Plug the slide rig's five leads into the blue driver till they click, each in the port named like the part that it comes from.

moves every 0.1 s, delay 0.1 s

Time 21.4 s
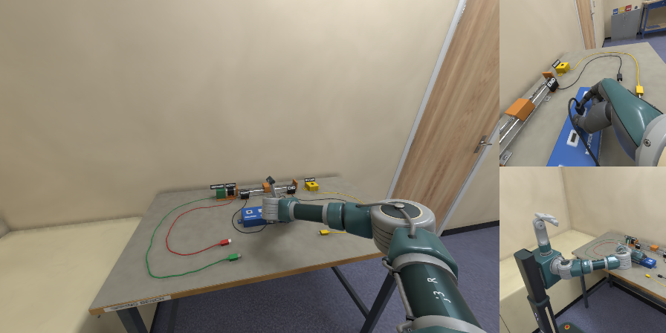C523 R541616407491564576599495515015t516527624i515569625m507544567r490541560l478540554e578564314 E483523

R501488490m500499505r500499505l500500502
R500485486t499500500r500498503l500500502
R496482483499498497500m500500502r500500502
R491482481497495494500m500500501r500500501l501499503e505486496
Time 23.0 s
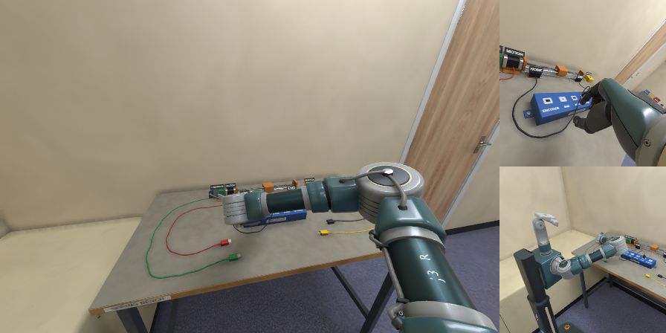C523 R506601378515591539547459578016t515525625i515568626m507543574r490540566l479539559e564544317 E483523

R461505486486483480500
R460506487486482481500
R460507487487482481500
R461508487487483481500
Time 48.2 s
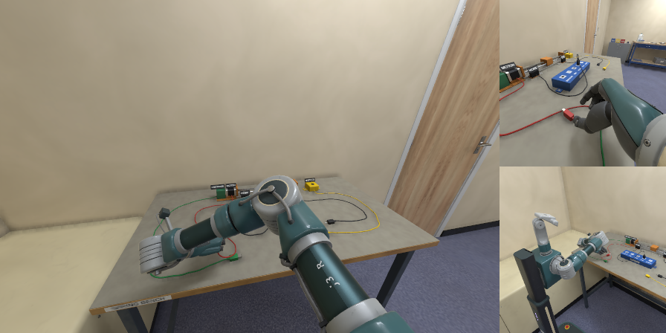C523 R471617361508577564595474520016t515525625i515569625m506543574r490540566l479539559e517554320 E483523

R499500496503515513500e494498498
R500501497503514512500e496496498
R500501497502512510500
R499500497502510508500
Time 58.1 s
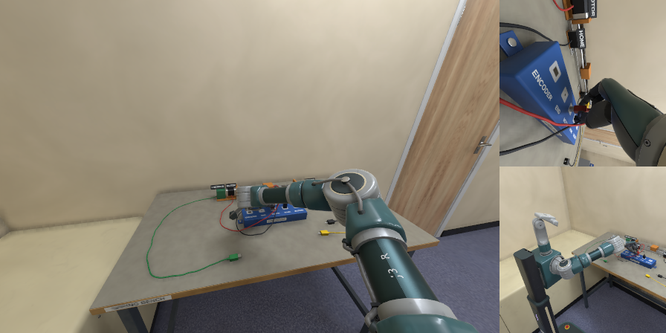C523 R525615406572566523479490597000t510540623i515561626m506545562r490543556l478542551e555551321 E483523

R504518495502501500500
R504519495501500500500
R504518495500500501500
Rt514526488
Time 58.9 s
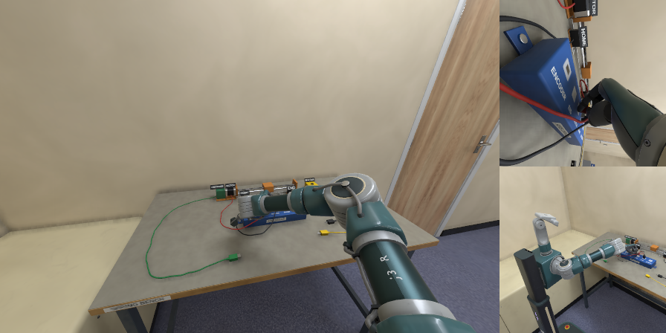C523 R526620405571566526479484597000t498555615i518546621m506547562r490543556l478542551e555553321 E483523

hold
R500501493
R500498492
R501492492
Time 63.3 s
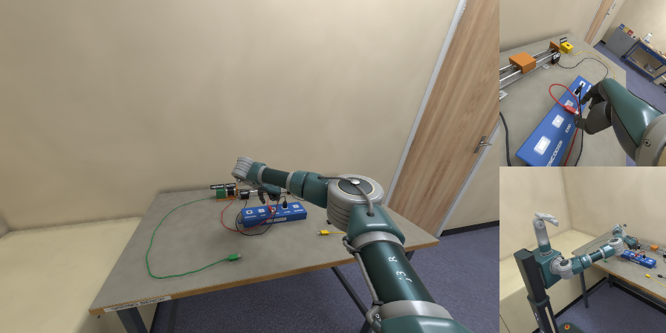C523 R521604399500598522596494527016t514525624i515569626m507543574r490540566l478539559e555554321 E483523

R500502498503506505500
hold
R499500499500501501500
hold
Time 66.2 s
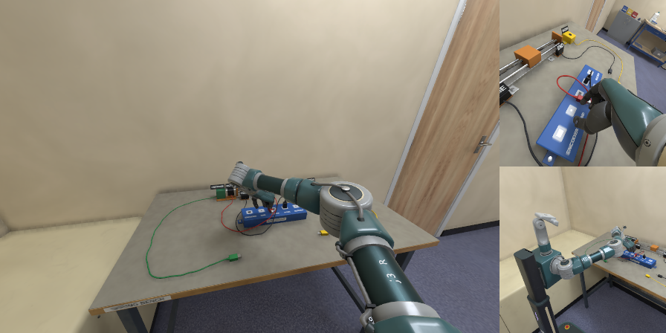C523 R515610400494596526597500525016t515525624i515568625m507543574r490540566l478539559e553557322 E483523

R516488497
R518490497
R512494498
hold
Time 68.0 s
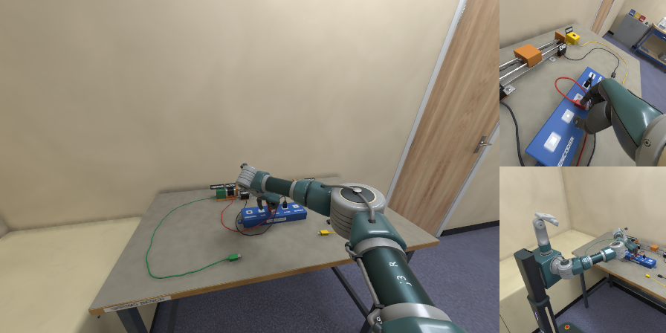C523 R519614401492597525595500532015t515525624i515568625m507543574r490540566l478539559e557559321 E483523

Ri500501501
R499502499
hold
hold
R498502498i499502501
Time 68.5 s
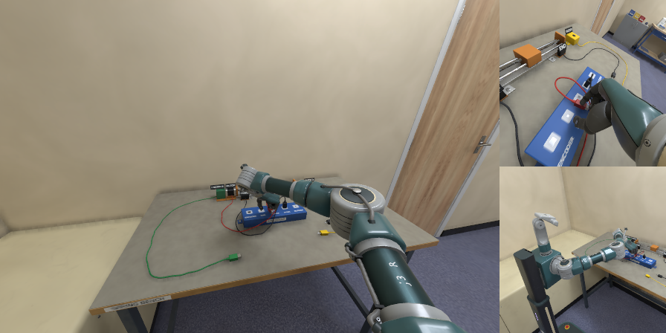C523 R519614401492597525595500532015t515525624i515567625m507543574r490540566l478539559e557559321 E483523

R497502498
R495502497
R494502497
R493502496
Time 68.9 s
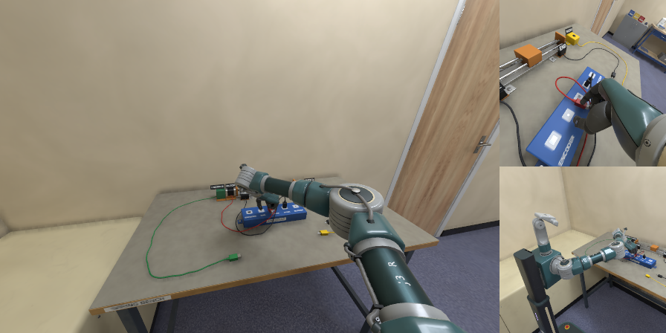C523 R518614401492596525595499532017t515525624i515571626m507543574r490540566l478539559e556559322 E483523

R492503496i500498499
R492504496i500497499
R493505496i500497499
R495502497
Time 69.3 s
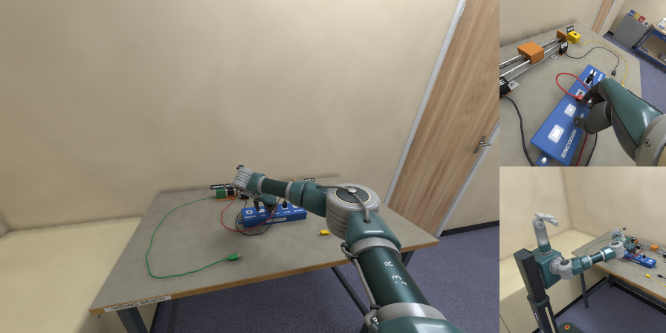C523 R515615399492597525595500532016t515525624i515569625m507543574r490540566l478539559e555559322 E483523

R496500497
hold
Ri500501500
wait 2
R499496498i500499500
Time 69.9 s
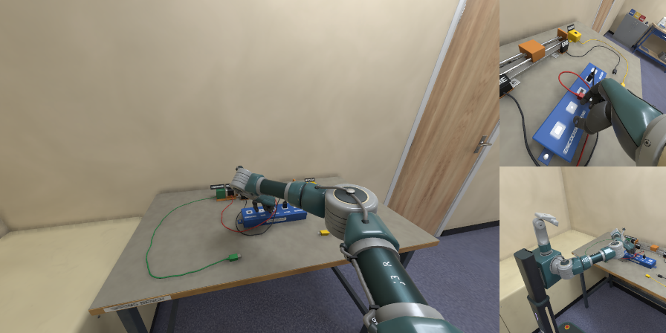C523 R514615399492597525595500532016t515525624i515569625m507543574r490540566l478539559e555560322 E483523

R499493498t500506499i501493499m500500499r500500499l501500499
R501490500499500500500t500501500i500499500m499500500r500500499l501500500
R506490502498501500500t500505499i500495499
R512492504496502499500t501512497i502488497m500500497r500500497l500500498
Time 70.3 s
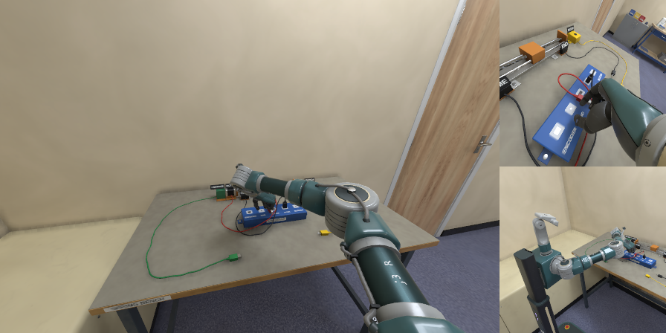C523 R516612400492597523595500531011t515528624i515565625m506543574r490540566l479539559e555558322 E483523

R516496505495502498500t500501500i500499500m501500500r500500501l500500501
R515501505496502498500t500495502i499506502m500500501r500500501l500500501
R513505504497502499500i498509502
R508509501
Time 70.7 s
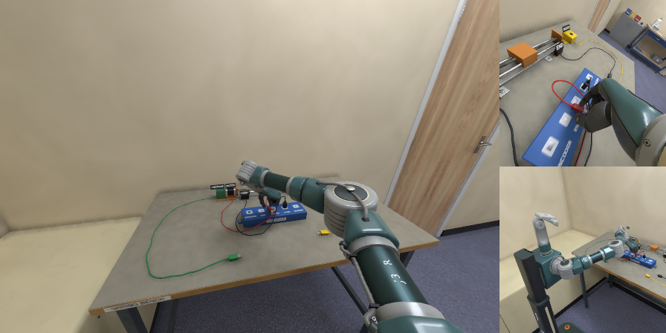C523 R522613402495598517596500528011t515528624i515566626m506543574r490540566l479539559e554558322 E483523

R504511499
R501510499
R499506499
R499503499
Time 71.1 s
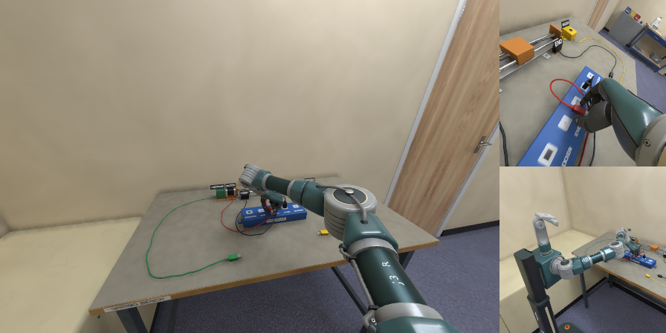C523 R523617402495598517596501528013t515527625i515566625m506543574r490540566l479539559e554560322 E483523

hold
hold
hold
Rt500505500i500497500
Rt500507500i501495500
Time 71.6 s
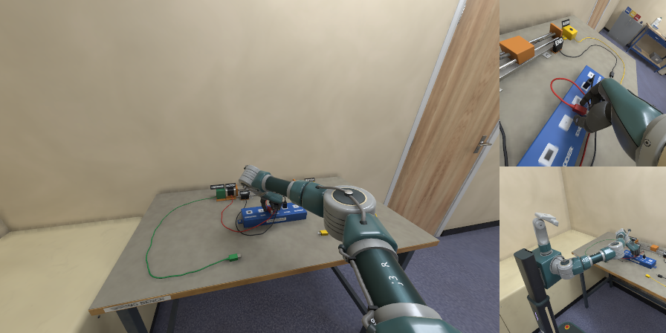C523 R523617402495598517596500528013t515527625i515566625m506543574r490540566l479539559e554561322 E483523

Rt500507500
R499499498t499506500i500495500
Rt500505500i500495500
Rt500502500i500499500
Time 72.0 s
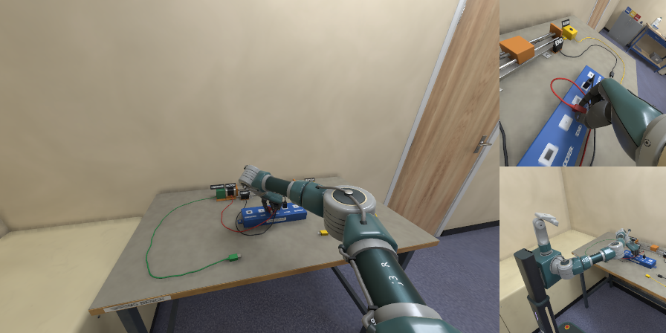C523 R523617402495598517596500528002t515535625i516561626m506543574r490540566l479539559e554561322 E483523

Rt501513495i502487495m500500499r500500499l500500499
Rt503526489i505475489m500500497r500500497l500500497
Rt504534482i506468483
Rt504533483m500500497r500500497l501501497
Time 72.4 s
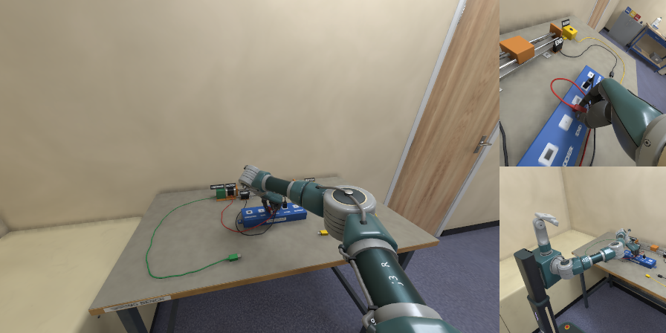C523 R523617402495598517596500528000t515537624i516560625m506544572r490540563l479539557e554561322 E483523

Rt504533483i506468483m500500497r500500497l501501498
Ri506467483m500500497l501501498
Ri506467483m500500497r500500497l500500498
hold
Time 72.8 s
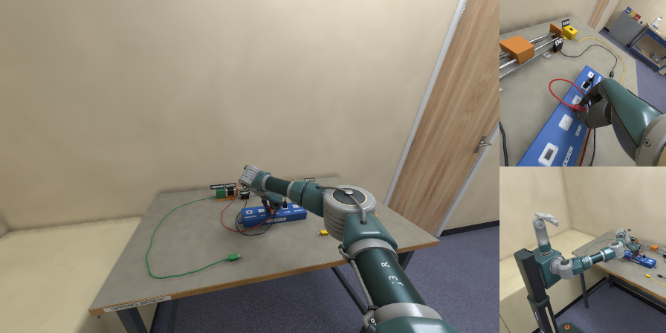C523 R523617402495598517596500528000t515538624i517560625m506544568r490540560l479540554e554561322 E483523

R499498499t505532484m500500497r500501497l500500498
R499495499
R499492498500501500500m500500497r500501498l500501498
R500488497500503500500
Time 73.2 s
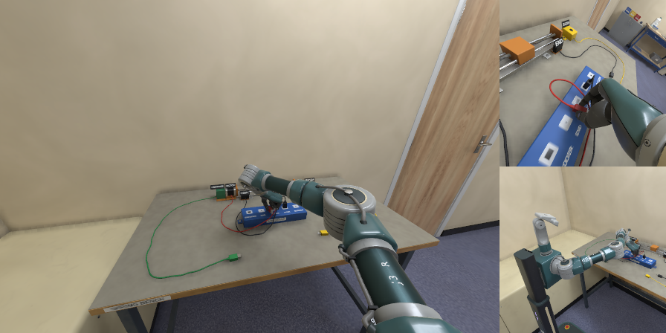C523 R523616402495598517596500528000t515538624i516560625m506544566r490541558l479540552e554560322 E483523

R500485496501504500500m500501498r500501499
R500484491503507501500
R500485485505511502500
R500488478507514503500r499501499
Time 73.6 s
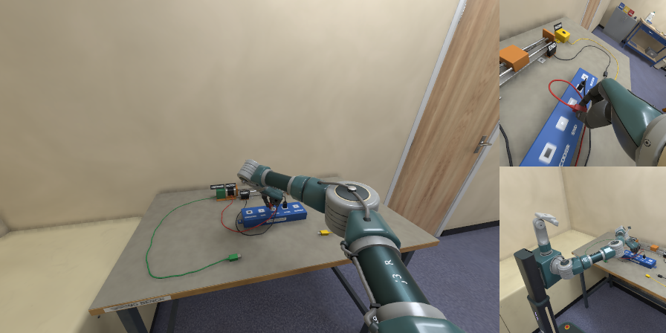C523 R523609399495598521598501517000t515538624i516560625m506545563r490542557l478541551e555557321 E483523

R500493473508517504500
R500498468510520506500e515499497
R500501465512522507500e515494496
R501502465511523507500e515490494
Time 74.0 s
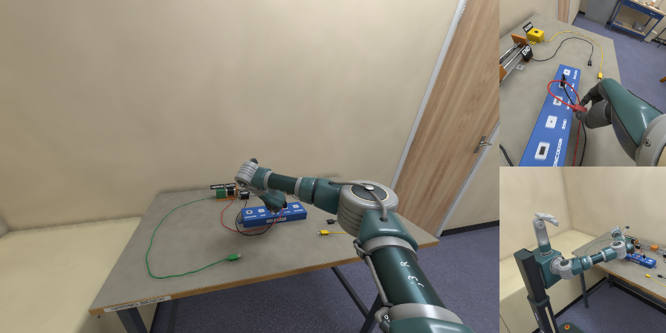C523 R523608387496593538599509490000t515538624i516560625m506545563r490542556l478541551e563555319 E483523

R502503466510524508500e512487494
R503504468509525510500e512484493
R503504470509525512500e513488493
R505504472508525513500e517497493
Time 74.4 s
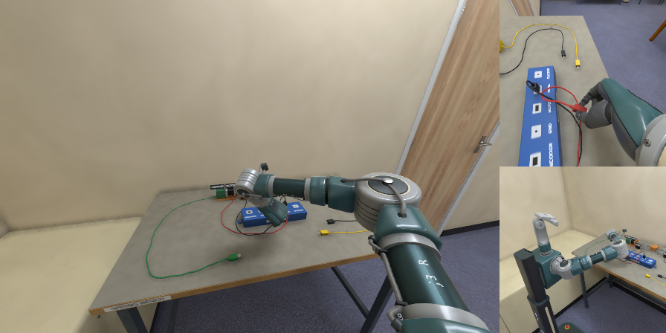C523 R525609375499585552587526459000t515538624i516560625m506545563r490542556l478541551e569549316 E483523

R506504474507525513500
R505504478506525514500
R504504481504525514500
R505503484502525514500
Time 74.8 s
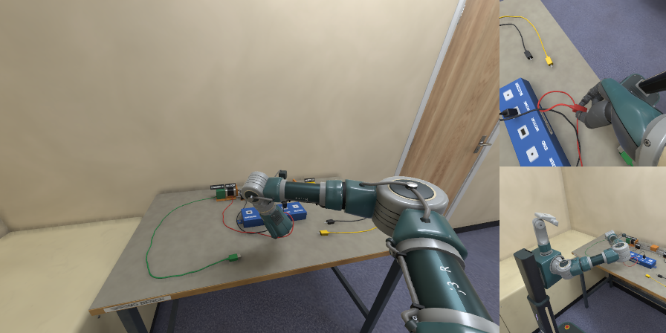C523 R527611366503580560559547434000t514538624i516560625m506545563r490542556l478541551e577552313 E483523

R505503488500525515500
R504503492499524515500
R504503495497524515500
R503503497495525514500t507532484m500500499
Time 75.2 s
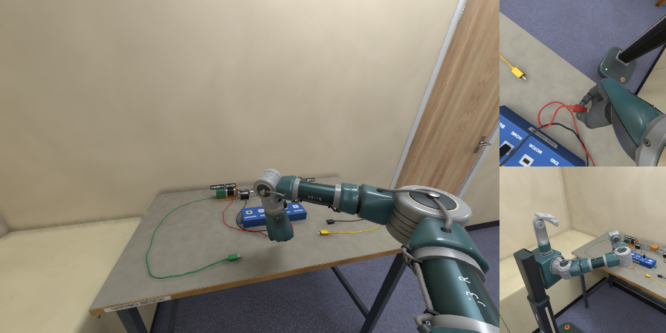C523 R529613362507582557521554419000t514538624i516560625m506545563r490542556l478541551e583555310 E483523

R502502499494525513500
R501502501492524512500
R501502503490524511500
R499502505488524510500
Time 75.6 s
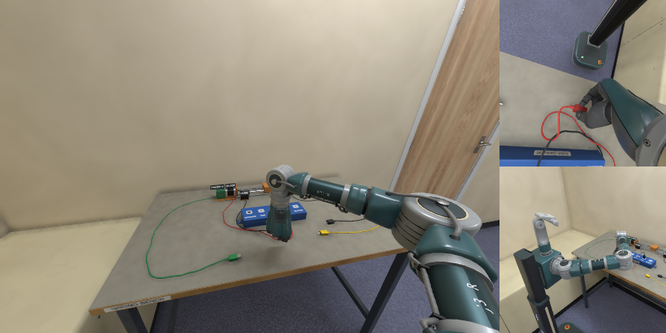C523 R530614362510588546484547413000t514538624i516560625m506545562r490542556l478541551e585558309 E483523

R498503507487524509500e492503505
R498504508486524507500e490504506
R499505508486523506500
R499508508487522505500
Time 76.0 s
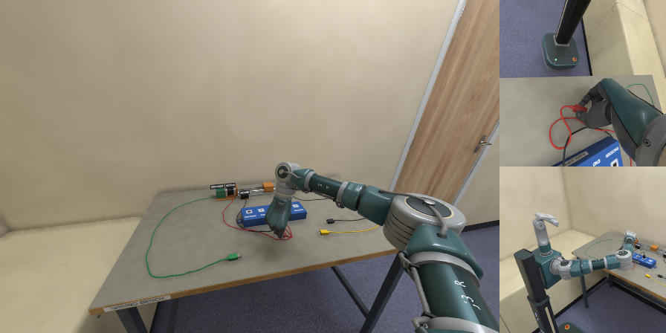C523 R530616365511597520445522420000t514538624i516560625m506545562r490542556l478541551e581561312 E483523

R499510508487521503500
R499511507487519501500
R498511507488517500500
R498510506490515500500
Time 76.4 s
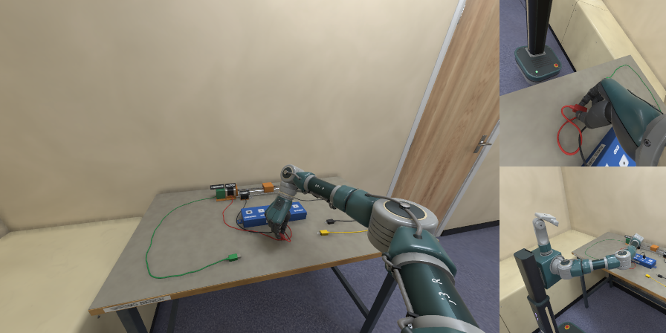C523 R530621368511599497423507436000t514538624i516560625m506545562r490542556l478541551e575565315 E483523

R499508504491512500500
R500505502494509500500
R499503501497506500500
R499501499
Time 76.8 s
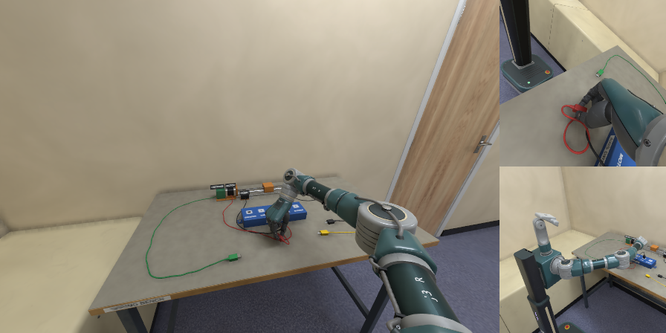C523 R529624369509599486415500448000t515538624i516560625m506545562r490542556l478541551e571568317 E483523

hold
R500499498500500500500
hold
R499499499t505533483
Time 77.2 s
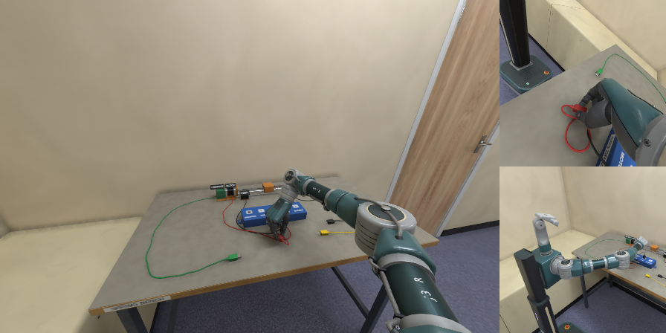C523 R530624369509599485415500448000t515538624i516560625m506545562r490542556l478541551e571568317 E483523

hold
hold
hold
hold
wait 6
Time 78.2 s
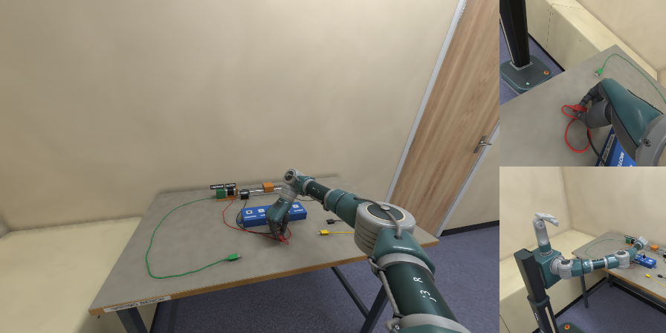C523 R529624369509599485415500448000t514538624i516560625m506545562r490542556l478541551e571568317 E483523

hold
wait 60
R497499492
R494498485
R491496477
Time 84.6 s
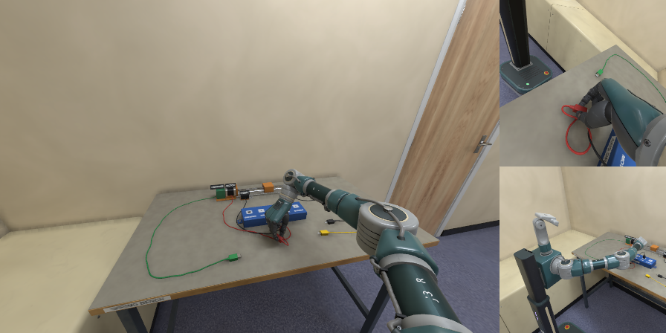C523 R528624367509599486415500448000t514538624i516560625m506545562r490542556l478541551e574568315 E483523

R488495472500499500500
R483496474500495500500
R478498481500492500500
R476501491500491500500
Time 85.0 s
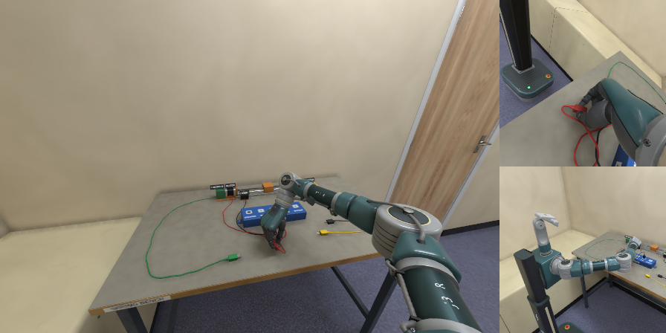C523 R521623357510599487418501442000t514538624i516560625m506545562r490542556l478541551e578567314 E483523

R477502499499492500500
R481504506
R485505510
R491506509
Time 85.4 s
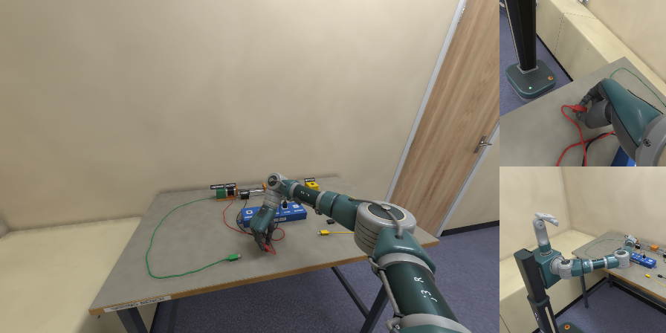C523 R513625360511598486423500437000t514538624i516560625m506545562r490542556l478541551e569568318 E483523

R495507505
R498506501501500500500
R499504499
R499502499
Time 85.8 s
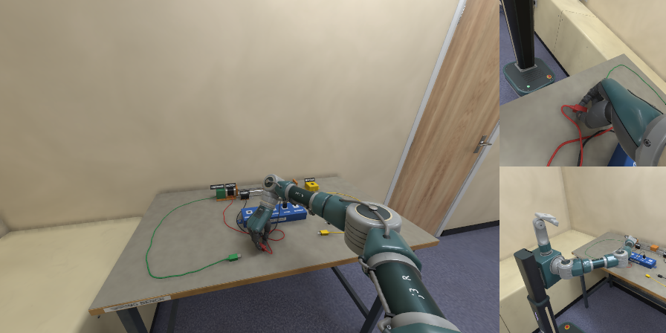C523 R512627361511599487423500437000t514538624i516560625m506545562r490542556l478541551e567569319 E483523

hold
hold
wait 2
R500500499t504526489i505474489
Rt501509497i501491497
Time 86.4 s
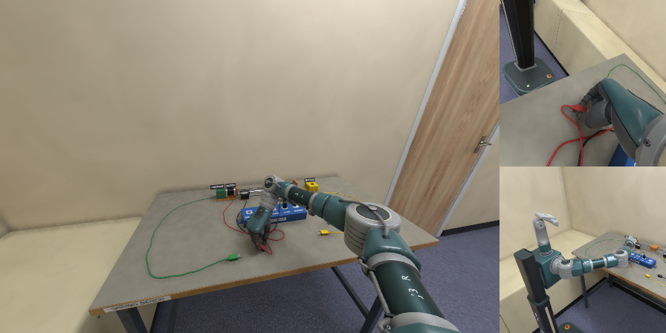C523 R512628361511599487423500437000t514538624i516560625m506545562r490542556l478541551e567569319 E483523

R499500498t500499500i501500500
R499500498t500499500i500501500
Rt500499500i500501500
Rt501498500i500502500
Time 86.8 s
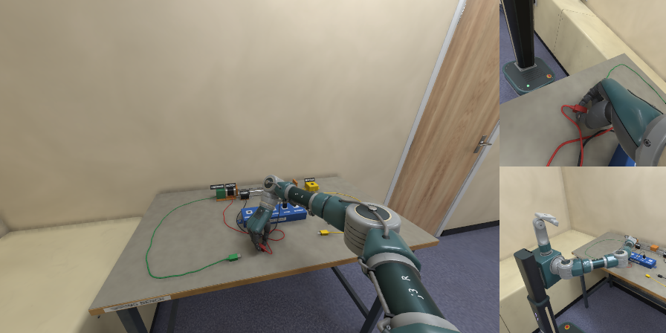C523 R512628361511599487423500437003t513536624i516562626m506545562r490542556l478541551e567570319 E483523

Rt501493500i500505500m500500502r500499501l500499501
Rt502489500i500509499r500497503l500499504
Rt501492500i499506499m500499507r500498506l500499503
Rm500500506l501499506
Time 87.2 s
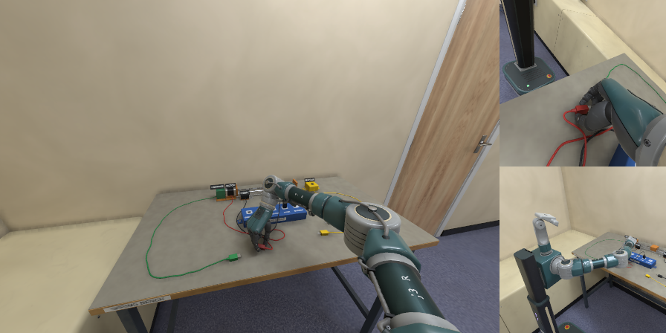C523 R512628361511599487423500437015t514527624i516569625m506545564r490540558l478540554e567570319 E483523

Ri499498500m500500506l501499504
Rm500500502r500500502l501499504
R499497499m500500502r500500502
R499492499i500499500m500500502r500500502
